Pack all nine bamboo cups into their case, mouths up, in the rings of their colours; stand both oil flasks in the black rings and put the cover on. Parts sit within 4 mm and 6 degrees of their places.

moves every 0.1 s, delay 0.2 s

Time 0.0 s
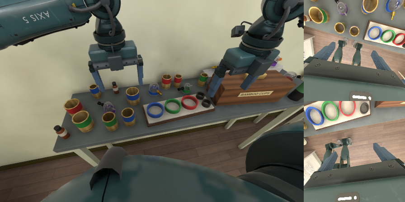C547 R561563315500600501596500526110e624513274 L479564320500600499596500526110e413521284

hold
B500499499
B502495497
B503489494
B505483490
B506478487
B507474485
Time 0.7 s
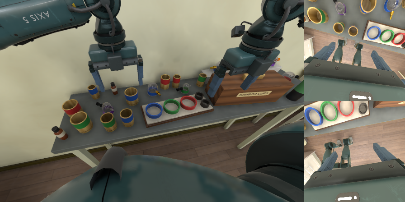C547 R561563315501600501596499526110e625513274 L479564320500600499596500526110e414521284

B508470483
B509467481
B510465480
B510464479
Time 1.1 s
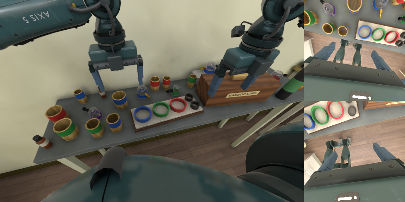C547 R561563315500600501596499526110e625513274 L479564320500600499596500526110e413521284

B510463478
B510463479
B510465480
B509467480
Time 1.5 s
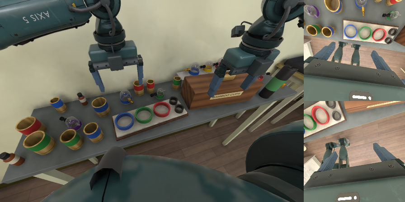C547 R561563315500600501596500526110e624513274 L479564320500600499596500526110e413521284

B508469481
B508472484
B507477487
B505482489
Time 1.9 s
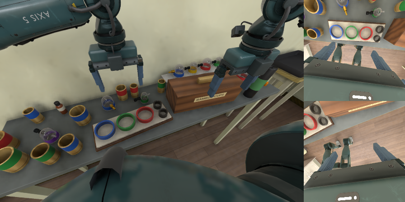C547 R561563315500600501596500526110e624513274 L479564320500600499596500526110e413520284

B504487492
B502492495
hold
hold
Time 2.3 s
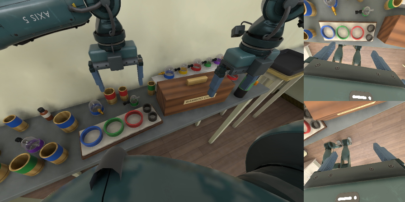C547 R561563315500600501596500526110e624513274 L479564320500600499596500526110e413520284

hold
hold
hold
R501500506 L493500500500500500471
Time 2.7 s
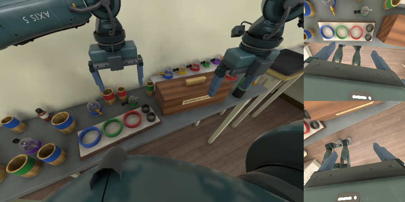C547 R561563315500600501596499526110e624513274 L479564320500600499596500526110e413521284

R502500513500501500500 L482501499
R503500520 L468502499
R504500524500501500500 L457503498
R504500521500501500500 L449503497
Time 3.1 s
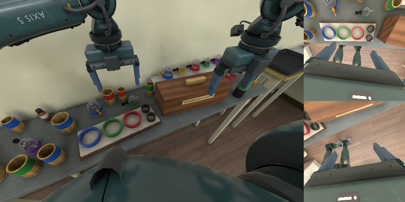C547 R562563317500600500597500526110e623512275 L475564319500600499596500526101e410521283

R503500514500501500500 L445503497
R501500507 L444503497
L444504498
L444505498
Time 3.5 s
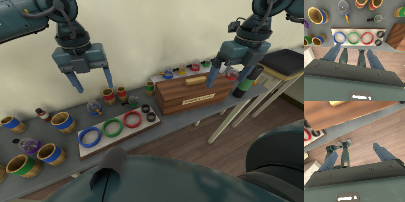C547 R563564326500600500597500524110e621509277 L455566318500600499596500526081e396524273

L444505497e475503469
L445508497
L446513497
L450522498
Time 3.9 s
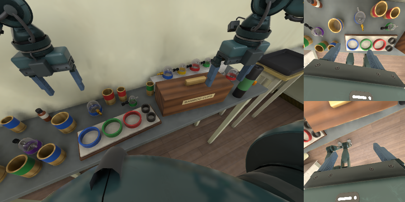C547 R563563326500600500597500524110e621509278 L431568317501600499596500526081e383527261

L458531499
L474542499
L489549500
L498548500
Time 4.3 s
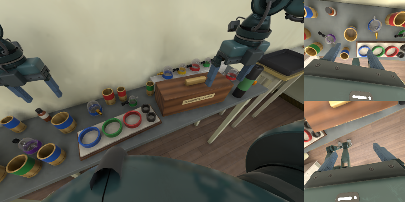C547 R563563326500600500597500524110e621509278 L410576317501600499596499526081e376532250

L500540500
L500529500
L500518501
L501509500
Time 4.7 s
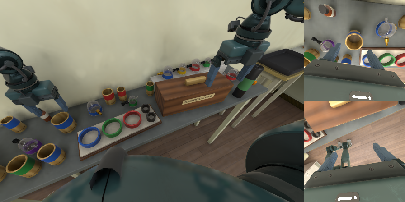C547 R563563326500600500597500524110e621509278 L407596316501600499596500526081e375540248

hold
hold
hold
hold
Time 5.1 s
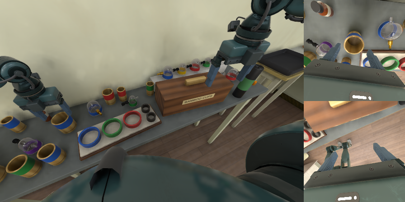C547 R563563326500600500597500524110e621508278 L407601316500600499596500526081e375542248

L499503501
L499508502
L499514501
L500516500
L500513500
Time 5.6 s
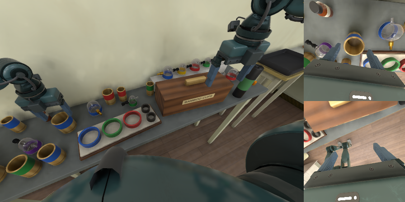C547 R563563326500600500597500524110e621508278 L407603317500600499596500526081e375542248

L500509500
hold
hold
hold
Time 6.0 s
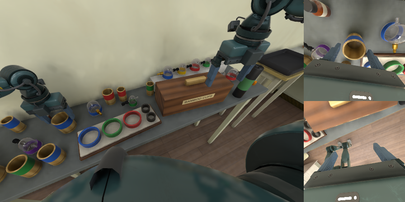C547 R563563326500600500597500524110e621508278 L407608317500600499596500526081e376544249

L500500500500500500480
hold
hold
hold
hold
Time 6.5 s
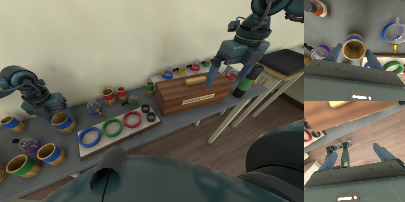C547 R563563326500600500597500524110e621508278 L407608317500600499596500526070e376544249

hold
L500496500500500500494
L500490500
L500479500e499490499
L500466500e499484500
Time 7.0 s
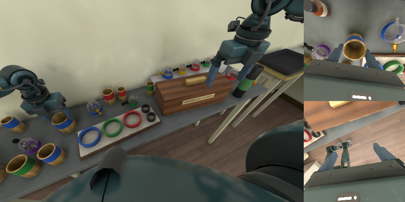C547 R563563326500600500597500524110e621509278 L407607317500600499596500526066e376544249

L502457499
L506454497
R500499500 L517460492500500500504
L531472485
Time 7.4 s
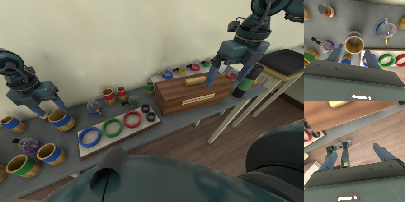C547 R563563326500600500597500524110e621509278 L407592316500600500596500527067e375539248

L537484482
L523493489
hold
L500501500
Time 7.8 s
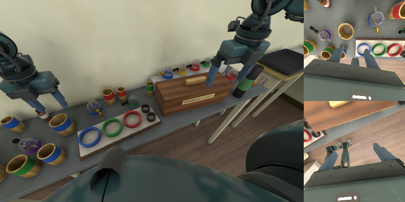C547 R563563326500600500597500524110e621508278 L419582311500600500596500526061e376534249

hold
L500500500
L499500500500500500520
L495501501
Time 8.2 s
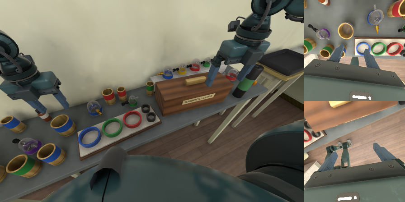C547 R563563326500600500597500524110e621508278 L420582310500600499596500526061e376534249

L490502502
L482506504
L474511506
L476521506
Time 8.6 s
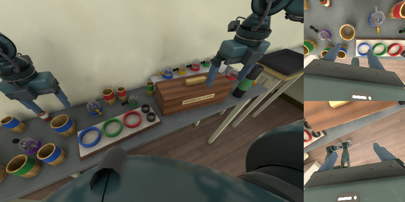C547 R563563326500600500597500524110e621509278 L417582311500600500596500526081e375534249

L484530504
L492533502
L497529501
L500523500500500500500
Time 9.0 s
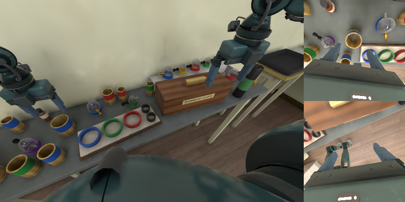C547 R563563326500600500597500524110e621509278 L408592313500600499596500527081e374538246

L501515500
L501507500
L500502500
hold
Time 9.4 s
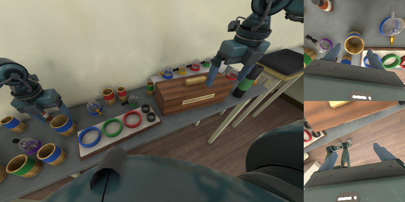C547 R563563326500600500597500524110e621509278 L408601313501600499596500527081e374542246

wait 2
L500504501
L500508501
L500513500
L500515500
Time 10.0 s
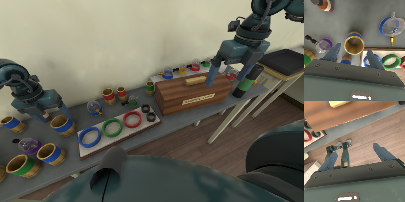C547 R563563326500600500597500524110e621509278 L408602313500600499596500527081e374542246

L500513500
L500509500
L500505500
hold
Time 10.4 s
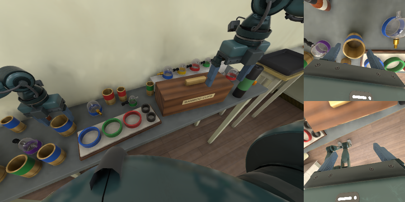C547 R563563326500600500597500524110e621508278 L408607313501600499596500527081e375544246

L500500500
L500500500500500500480
hold
hold
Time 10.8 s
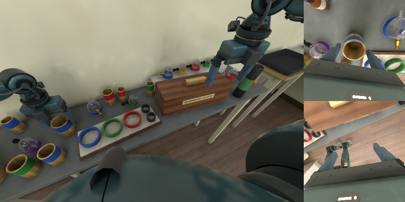C547 R563563326500600500597500524110e621508278 L408609313500600499596500527081e375545246

hold
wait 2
L500499500500500500494
L500493500
L500485500
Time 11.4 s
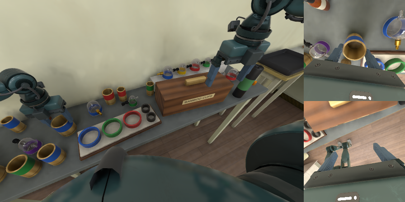C547 R563563326500600500597500524110e621508278 L408609313500600499596500527066e375545246

L500474500
L500464499e498484498
L503456498
L509455496
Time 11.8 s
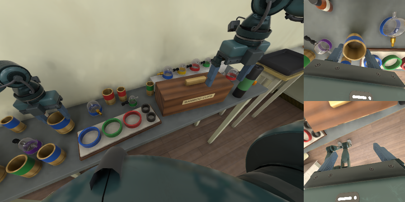C547 R563563326500600500597500524110e621508278 L408601313500600499596500527066e374543246

L522464492
L534475487
L542487484
L546496482
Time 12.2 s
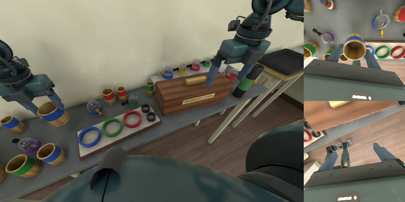C547 R563563326500600500597500524110e621508278 L415584311500600499596500527066e375536247

L546506482
L542513484
L530521489e508505514
L516525494e505507508
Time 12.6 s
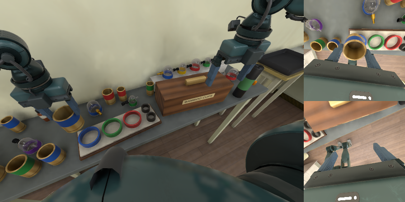C547 R563563326500600500597500524110e621508278 L433583303500600499596500527066e377534252

L506522497
L502515499
L500507500
hold
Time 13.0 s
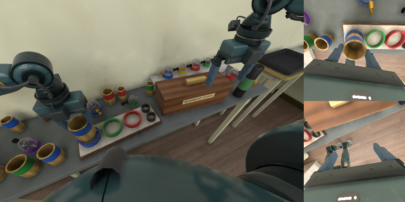C547 R563563326500600500597500524110e621508277 L440592300500600499596500527066e379537256

hold
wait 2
L500505500
L499510500
L499515500
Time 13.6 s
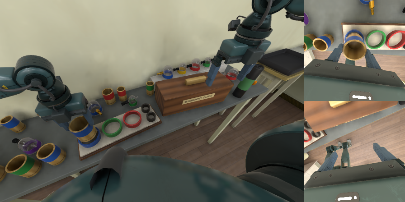C547 R563563326500600500597500524110e621508278 L440593300500600499596500527066e379538256

L499516500
L500514500
L500511500
hold
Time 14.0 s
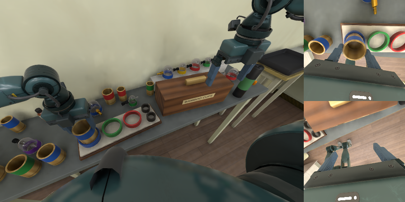C547 R563563326500600500597500524110e621508278 L440600300500600499596500527066e379541256

L500502500
hold
hold
L500500500501500500510
L500500500501500500508
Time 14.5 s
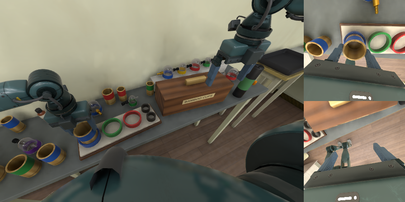C547 R563563326500600500597500524110e621508278 L440602300500600499596500527066e379542256

hold
hold
L500497500
L500490500
L500479500
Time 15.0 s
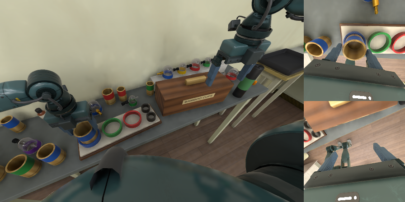C547 R563563326500600500597500524110e621508278 L440602300500600500596500527074e379542255

L500467500
L495462497499499500494
L486465491
L474474483500500500500
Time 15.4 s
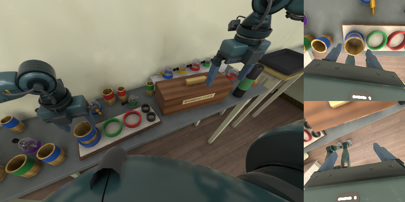C547 R563563326500600500597500524110e621508278 L440593300500600500596500527074e379539255

L464485476e481493457
L458495473e482497450
L457503472
L462513476
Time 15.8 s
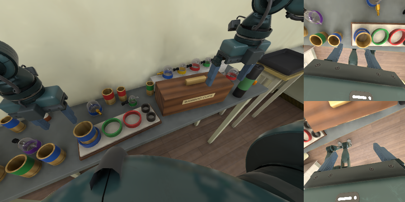C547 R563563326500600500597500524110e621508277 L430582294501600500596499527068e373534244

L473525482
L484532490
L493534496
L499529500
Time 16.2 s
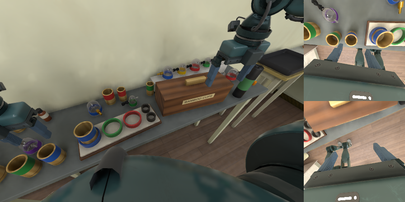C547 R563563326500600500597500524110e621509278 L414588284501600500596499527068e369537224

L500521500
L500512500
hold
hold
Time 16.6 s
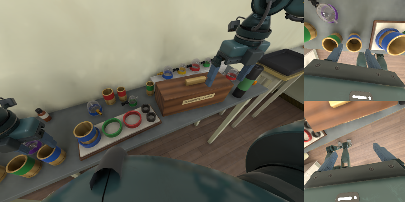C547 R563563326500600500597500524110e621508278 L412600283501600499596500527068e368541222

hold
hold
hold
L500506500
L501512500
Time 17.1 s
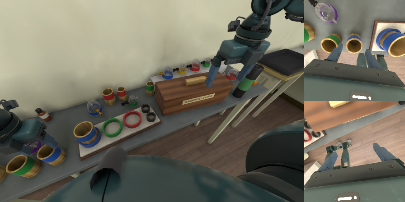C547 R563563326500600500597500524110e621508278 L412601283501600500596499527068e368541222

L501514500
L500512500
L500507500
L500503500
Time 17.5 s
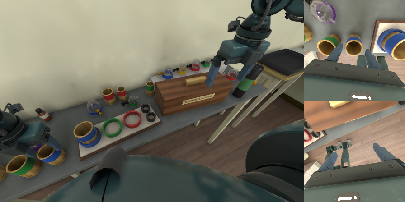C547 R563563326500600500597500524110e621508278 L413605283501600500596500527068e368542222

hold
L499500500499500500481
hold
hold
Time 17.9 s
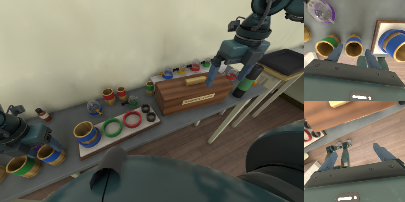C547 R563563326500600500597500524110e621508278 L413607283501600499596500527068e369542222

hold
L500499500
L500492500
L500483500500499500494
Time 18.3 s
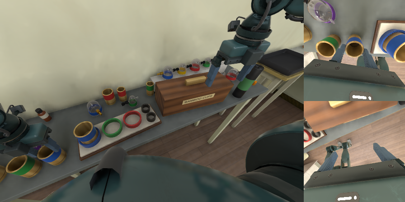C547 R563563326500600500597500524110e621508278 L412607283501600499596500527054e369542223

L500470500
L501458500
Re500500500 L505450502e500485505
L510449506e502482515
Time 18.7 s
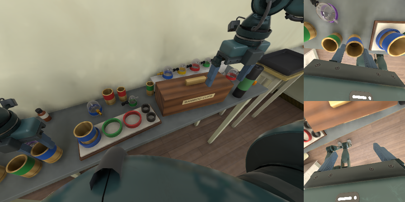C547 R563563326500600500597500524110e621508278 L412597283501600499596500528053e368541222

L522457515e504485531
L533468522e509487545
L541480527
L544489528
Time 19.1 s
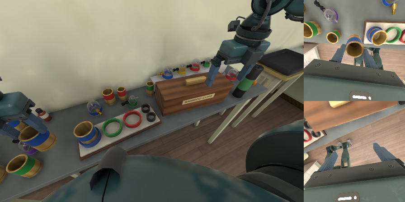C547 R563563326500600500597500524110e621509278 L419578287501600499596500528053e369535229

L540499525
L531508521
L518513513
L508513505
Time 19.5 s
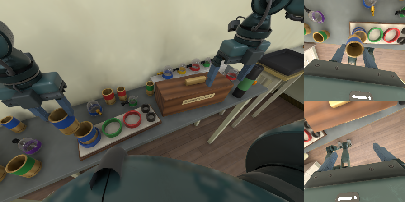C547 R563563326500600500597500524110e621508278 L436574298500600498596501528053e377530251

L502508501
hold
hold
L500500500
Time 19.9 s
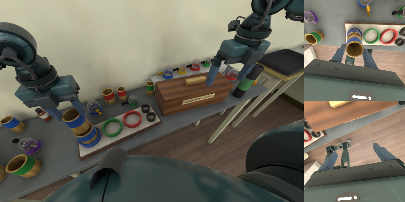C547 R563563326500600500597500524110e621508278 L440578300500600499596500528053e380532256

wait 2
L500506500
L500513500501500500500
L500520500
L500525500e499508499
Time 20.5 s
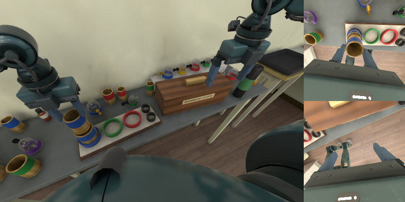C547 R563563326500600500597500524110e621508278 L440580300500600499596500528053e380533256

L500529500e500509500
L500530500
L500525500
L500516500
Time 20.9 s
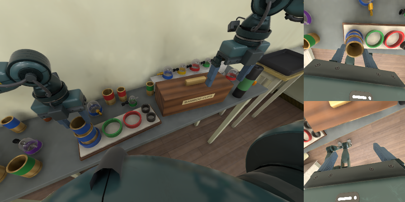C547 R563563326500600500597500524110e621508278 L440592300500600499596500528053e379537256

L500508500
hold
hold
L500500500500501500510
